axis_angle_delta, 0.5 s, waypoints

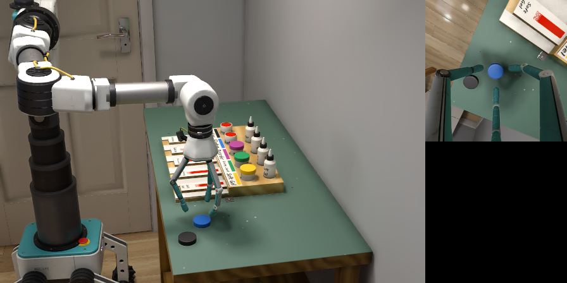R 494 -608 51, 0 0 -100, 100 8 0, 65, tips 0 -40 200, 34 20 199, -33 20 199. Base. Camera 410 -1889 842, 8 90 -43, 100 -9 -1

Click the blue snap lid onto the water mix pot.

position: -0.2 -0.4 -3.8; rotation: -0.93 0.36 0.04 0.2; gripper: 6.6; thumb: 0.0 0.0 0.0; index: 0.0 0.0 0.0; middle: 0.0 0.0 0.0
base: 0.0 0.0 0.0
